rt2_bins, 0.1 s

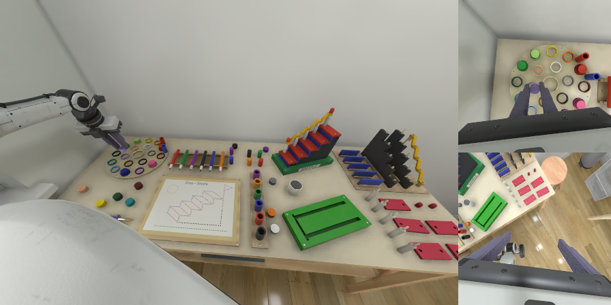R 328 -419 1107, 17 -4 -98, -26 -97 0, 128. L 369 720 824, 23 17 -96, 59 -80 0, 26. Base. Head 29 43. Camera 142 40 1276, 64 35 -68, 48 -88 0

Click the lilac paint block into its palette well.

0 128 128 128 128 128 128 0 127 129 124 128 128 128 255 128 128 128 128 128
